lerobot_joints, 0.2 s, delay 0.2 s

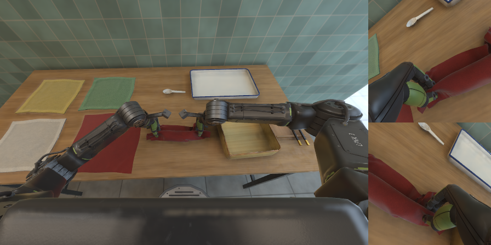R joints 68 36 -93 117 46 -78 87, 394 -71 23, -27 7 -96, 96 2 -27, 2, tips 15 35 125, 23 51 125, 4 52 125, -10 43 56, -22 42 51. L joints 29 35 -46 120 32 -94 59, 391 128 21, -27 -10 -96, -96 -3 28, 0, tips 17 -35 126, 26 -49 125, 5 -47 124, -10 -43 56, -22 -42 51. Torso joints 441. Base. Head 0 57. Camera 92 0 576, 54 0 -84, 0 -100 0
{"right_j1.pos": 68.2, "right_j2.pos": 35.5, "right_j3.pos": -93.5, "right_j4.pos": 116.6, "right_j5.pos": 45.6, "right_j6.pos": -77.8, "right_j7.pos": 87.0, "right_grip.pos": 2, "right_thumb_x.pos": 14.7, "right_thumb_y.pos": 34.9, "right_thumb_z.pos": 124.8, "right_index_x.pos": 22.9, "right_index_y.pos": 50.9, "right_index_z.pos": 125.4, "right_middle_x.pos": 4.1, "right_middle_y.pos": 52.1, "right_middle_z.pos": 125.5, "right_ring_x.pos": -10.1, "right_ring_y.pos": 42.8, "right_ring_z.pos": 55.7, "right_little_x.pos": -22.0, "right_little_y.pos": 41.5, "right_little_z.pos": 50.7, "left_j1.pos": 28.8, "left_j2.pos": 35.4, "left_j3.pos": -46.5, "left_j4.pos": 120.5, "left_j5.pos": 31.8, "left_j6.pos": -94.3, "left_j7.pos": 59.2, "left_grip.pos": 0, "left_thumb_x.pos": 16.7, "left_thumb_y.pos": -34.6, "left_thumb_z.pos": 125.5, "left_index_x.pos": 25.9, "left_index_y.pos": -49.4, "left_index_z.pos": 125.5, "left_middle_x.pos": 5.5, "left_middle_y.pos": -46.8, "left_middle_z.pos": 124.4, "left_ring_x.pos": -9.9, "left_ring_y.pos": -42.6, "left_ring_z.pos": 55.6, "left_little_x.pos": -22.0, "left_little_y.pos": -41.6, "left_little_z.pos": 50.5, "t1.pos": 440.7, "forward.pos": 0.0, "left.pos": 0.0, "turn_left.pos": 0.0, "pan.pos": -0.1, "tilt.pos": 57.2}

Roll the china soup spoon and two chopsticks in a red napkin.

{"right_j1.pos": 68.2, "right_j2.pos": 35.5, "right_j3.pos": -93.5, "right_j4.pos": 116.2, "right_j5.pos": 45.7, "right_j6.pos": -77.3, "right_j7.pos": 86.3, "right_grip.pos": 3, "right_thumb_x.pos": 15.7, "right_thumb_y.pos": 34.0, "right_thumb_z.pos": 123.8, "right_index_x.pos": 24.8, "right_index_y.pos": 63.9, "right_index_z.pos": 127.4, "right_middle_x.pos": 6.1, "right_middle_y.pos": 64.1, "right_middle_z.pos": 126.5, "right_ring_x.pos": -10.1, "right_ring_y.pos": 41.8, "right_ring_z.pos": 59.7, "right_little_x.pos": -21.0, "right_little_y.pos": 40.5, "right_little_z.pos": 53.7, "left_j1.pos": 28.7, "left_j2.pos": 35.5, "left_j3.pos": -46.5, "left_j4.pos": 120.5, "left_j5.pos": 31.7, "left_j6.pos": -94.2, "left_j7.pos": 59.2, "left_grip.pos": 0, "left_thumb_x.pos": 15.7, "left_thumb_y.pos": -38.6, "left_thumb_z.pos": 122.5, "left_index_x.pos": 24.9, "left_index_y.pos": -55.4, "left_index_z.pos": 126.5, "left_middle_x.pos": 6.5, "left_middle_y.pos": -59.8, "left_middle_z.pos": 125.4, "left_ring_x.pos": -9.9, "left_ring_y.pos": -40.6, "left_ring_z.pos": 58.6, "left_little_x.pos": -21.4, "left_little_y.pos": -41.6, "left_little_z.pos": 51.3, "t1.pos": 440.7, "forward.pos": 0.0, "left.pos": 0.0, "turn_left.pos": 0.0, "pan.pos": -0.1, "tilt.pos": 57.2}
